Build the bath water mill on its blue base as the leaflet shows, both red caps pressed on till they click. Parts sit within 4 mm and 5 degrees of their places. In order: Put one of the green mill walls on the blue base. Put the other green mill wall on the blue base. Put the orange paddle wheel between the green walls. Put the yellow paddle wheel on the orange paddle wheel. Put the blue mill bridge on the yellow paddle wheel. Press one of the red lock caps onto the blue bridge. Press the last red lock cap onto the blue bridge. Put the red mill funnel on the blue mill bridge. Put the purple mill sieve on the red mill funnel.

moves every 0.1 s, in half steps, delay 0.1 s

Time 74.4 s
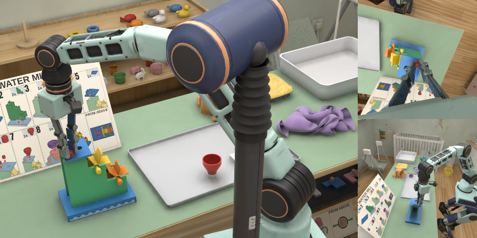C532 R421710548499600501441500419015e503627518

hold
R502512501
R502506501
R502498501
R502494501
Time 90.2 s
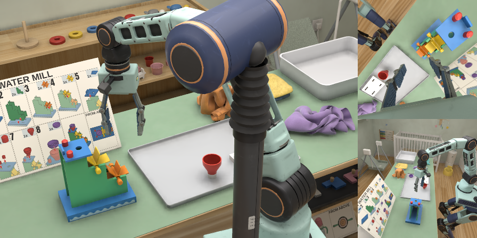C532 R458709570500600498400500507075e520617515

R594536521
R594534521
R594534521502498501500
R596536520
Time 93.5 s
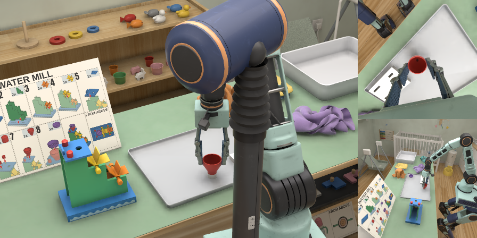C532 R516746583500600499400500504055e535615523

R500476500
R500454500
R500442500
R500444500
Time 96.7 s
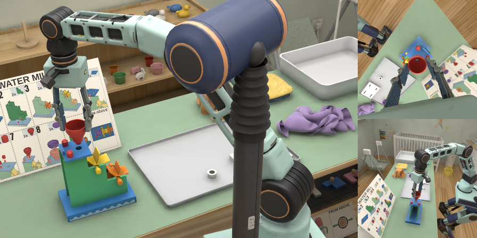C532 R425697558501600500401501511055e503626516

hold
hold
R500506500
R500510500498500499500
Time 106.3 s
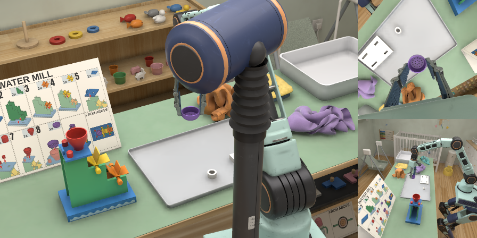C532 R496720612500600501400500497055e529622533

R422458440498496499500
R419458441500496500500
R422458440500496500500
R422458440499496502500
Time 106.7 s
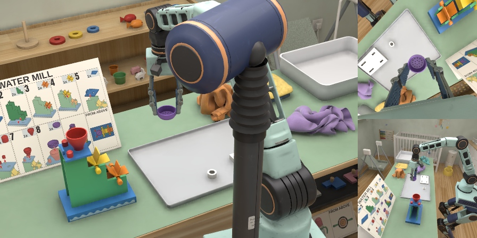C532 R478710599501600500400501493055e525619526

R422460440499496502500
R422458440500496500500
R422458440500496500500
R420458439497496501500
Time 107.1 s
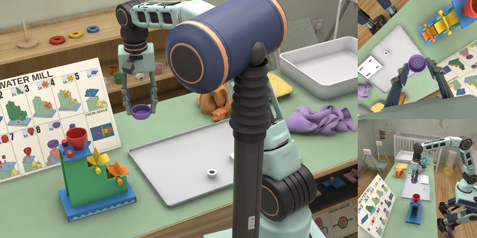C532 R463702587500600501400501491055e522619522

R422458440497496501500
R422458440500496500500
R422460440
R424464441500496500500
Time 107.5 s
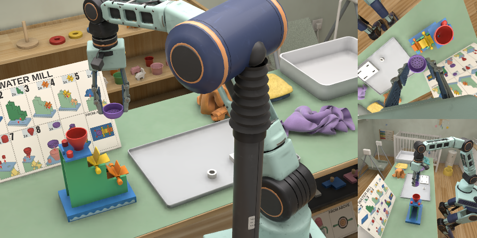C532 R446693574501600500401501488055e515620519

R427474444
R435488450499498502500
R449510461499498502500
R466528473
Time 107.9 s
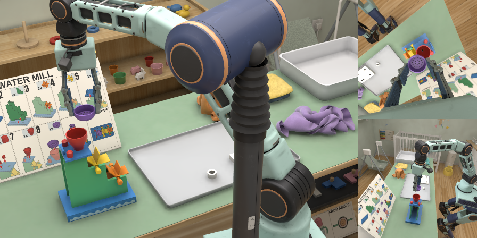C532 R428687561501600500401501486055e504626517

R482534487499498502500
R493530497
R500518500
hold
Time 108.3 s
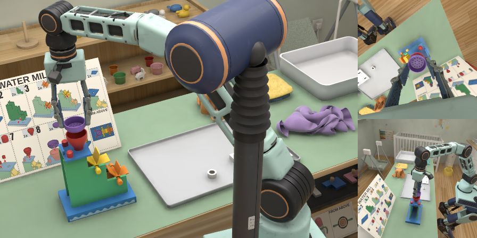C532 R425694558500600500401500485055e503626517

hold
hold
R499508502
R499514502499500497500
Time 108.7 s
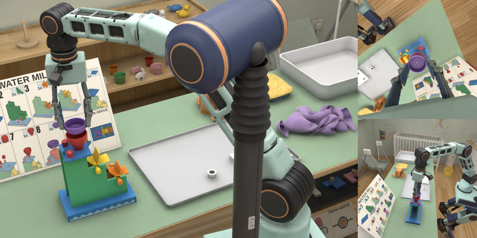C532 R425694558500600500401500484055e503626517

R499512502
R500508500500500500500
R501508498
R500508500
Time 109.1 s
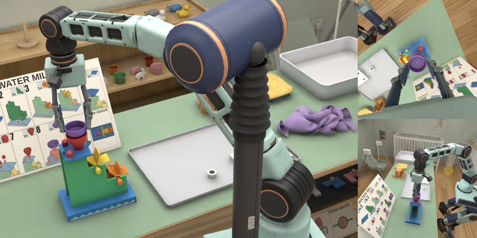C532 R425697558501600500401501484055e503627518

R499510502
R500512500
hold
hold
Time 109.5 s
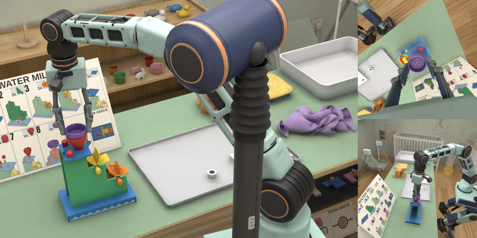C532 R425699558501600500401501485055e502627518

hold
R500500500500500500518
hold
hold
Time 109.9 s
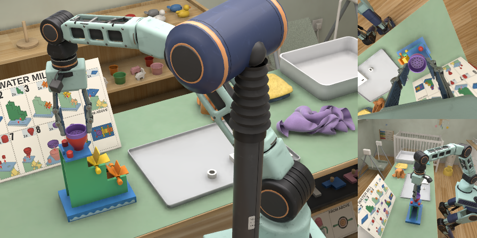C532 R425699558501600500401501485057e502627518

hold
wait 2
R500498500
R500484500
R500466500
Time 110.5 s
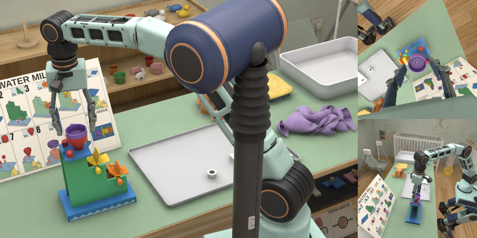C532 R425699558501600500401501485073e502627518

R506452496
R515448491
R532456482
R550468472
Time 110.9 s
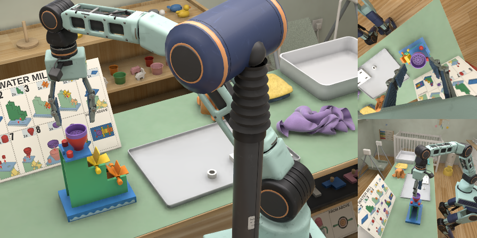C532 R427688557501600500401501484073e506624515

R568480461
R577490456
R576496458
R568498463
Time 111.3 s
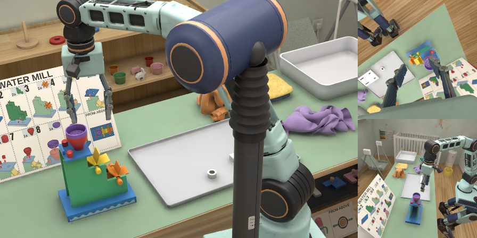C532 R442684548500600500401500485073e522613506

R553498471
R539498478
R521500488
R506500496
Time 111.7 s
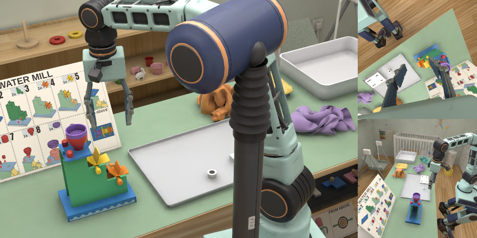C532 R452684543500600500401500485073e530610501

hold
hold
hold
hold
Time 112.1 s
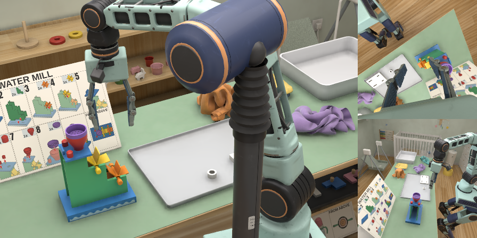C532 R453684542501600500401501485073e530610501

hold
hold
hold
hold
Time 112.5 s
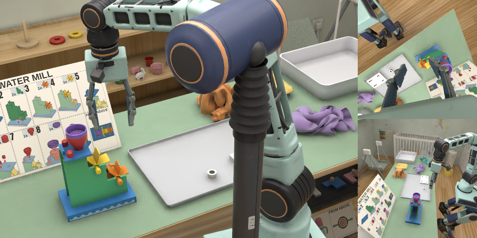C532 R453684542501600500401501485073e530610501

hold
hold
hold
hold
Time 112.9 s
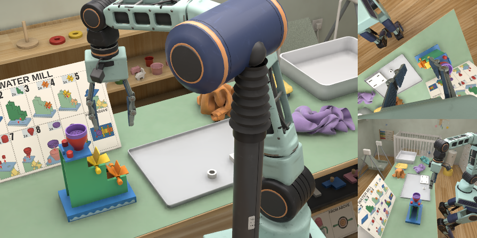C532 R453684542501600500401501485073e530610501

done
